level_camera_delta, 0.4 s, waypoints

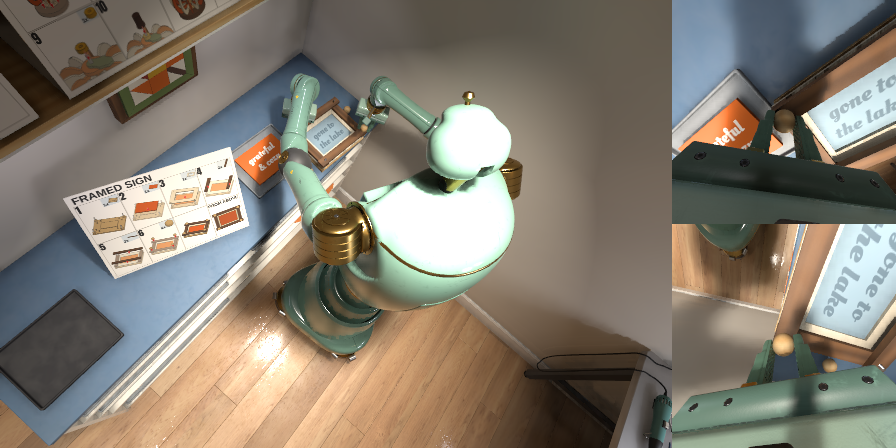R 400 1148 872, 1 100 1, -97 1 23, 27. L 138 1150 825, 0 100 0, 100 0 -5, 27. Base. Camera 1986, 23 90 37, 97 -24 0

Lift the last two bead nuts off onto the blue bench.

R498500500499399499473 L502501501500399499473 B500500500
